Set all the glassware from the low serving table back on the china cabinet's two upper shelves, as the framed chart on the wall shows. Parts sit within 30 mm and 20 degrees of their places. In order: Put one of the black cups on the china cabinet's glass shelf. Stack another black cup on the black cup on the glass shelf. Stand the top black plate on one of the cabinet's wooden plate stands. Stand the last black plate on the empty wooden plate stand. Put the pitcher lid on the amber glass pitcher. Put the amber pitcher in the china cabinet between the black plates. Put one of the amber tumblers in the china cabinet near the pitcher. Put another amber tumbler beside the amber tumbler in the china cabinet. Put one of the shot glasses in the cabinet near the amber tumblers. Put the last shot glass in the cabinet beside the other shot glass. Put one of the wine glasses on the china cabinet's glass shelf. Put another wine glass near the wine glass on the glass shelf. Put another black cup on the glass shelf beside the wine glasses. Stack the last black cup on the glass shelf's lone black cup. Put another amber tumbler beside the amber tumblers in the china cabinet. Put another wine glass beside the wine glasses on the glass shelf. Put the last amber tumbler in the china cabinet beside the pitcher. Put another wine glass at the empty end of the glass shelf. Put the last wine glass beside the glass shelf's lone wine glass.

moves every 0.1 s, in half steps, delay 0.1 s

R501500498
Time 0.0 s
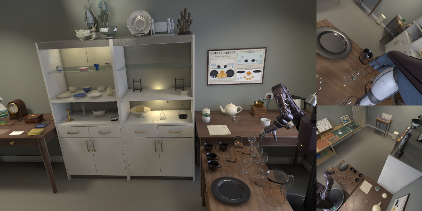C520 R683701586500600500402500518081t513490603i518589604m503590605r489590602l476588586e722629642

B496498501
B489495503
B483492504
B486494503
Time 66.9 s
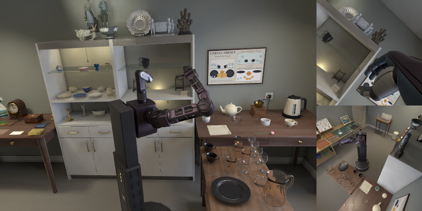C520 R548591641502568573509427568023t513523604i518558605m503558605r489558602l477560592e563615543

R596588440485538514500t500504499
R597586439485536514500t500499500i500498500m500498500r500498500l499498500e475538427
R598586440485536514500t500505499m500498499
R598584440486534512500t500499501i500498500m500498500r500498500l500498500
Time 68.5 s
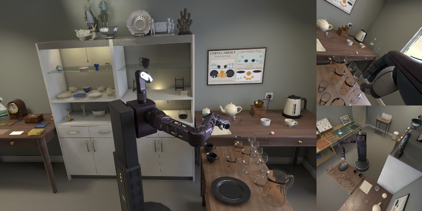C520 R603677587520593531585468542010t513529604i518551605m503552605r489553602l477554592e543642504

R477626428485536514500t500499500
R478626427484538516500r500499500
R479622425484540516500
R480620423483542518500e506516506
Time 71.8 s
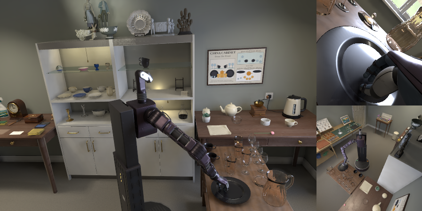C520 R596772552505600500599495489012t513527604i518552605m503552605r489552602l477554592e547675522

hold
hold
R499502502
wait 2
R495502501
R487502502
R480502502
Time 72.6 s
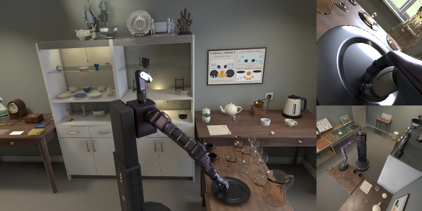C520 R596772553505600499599495489011t513528604i518552605m503552605r489552602l477554592e546675522

R472502504
R466502506t500497501
R463504504t500496501
R460504504t500492503
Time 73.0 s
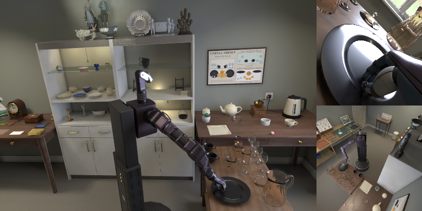C520 R591772553505600499599495489005t513534602i518552605m503552605r489552602l477554592e545676521

R459504506t500487504
R459504506t499484505
R458506505t499482504
R458506505t499480504
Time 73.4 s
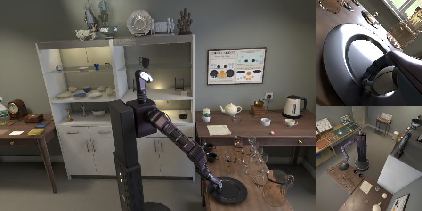C520 R584772554506600499599494489003t514536602i518552605m503552605r489552602l477554592e544676519

R458506505t499479504
R459506503t499477504
R458506505t499477504
R465508505t498476503
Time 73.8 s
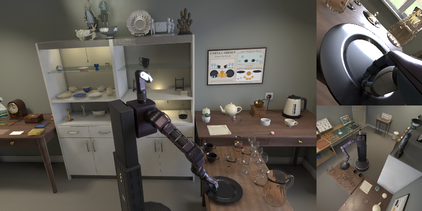C520 R578771554506600499599494489006t514533603i518552605m503552605r489552602l477554592e542676517

R477508503t498476503
Rt498476503
Rt498476502
Rt498475502
R497496501500500500500
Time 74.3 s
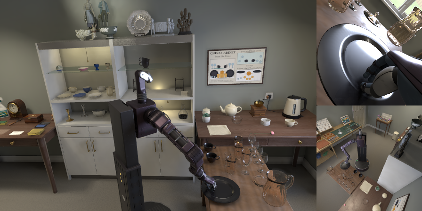C520 R576771555506600500599494489009t513530604i518552605m503552605r489552602l477554592e541676516

R492480502499498502500t498475502
R491462504t498480501
R512446500499498502500t499490500
R549440496t500508500
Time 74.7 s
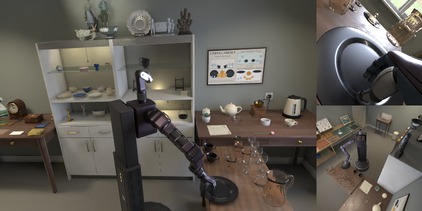C520 R575768555505600499599495489030t511509606i518552605m503552605r489552602l477554592e541674514

R588456492t501518499
R613482490499500502500t501519499
R624496490t501513499
R623500489e535504544
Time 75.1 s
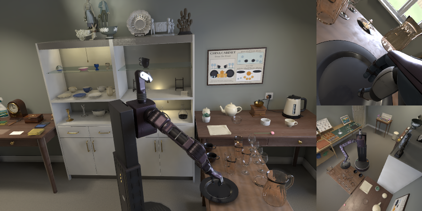C520 R589760553504600499599496490019t512521605i518552605m503552605r489552602l477554592e544668514

R616498489e534504548
R606498490e533508554
R580498494
R556498496
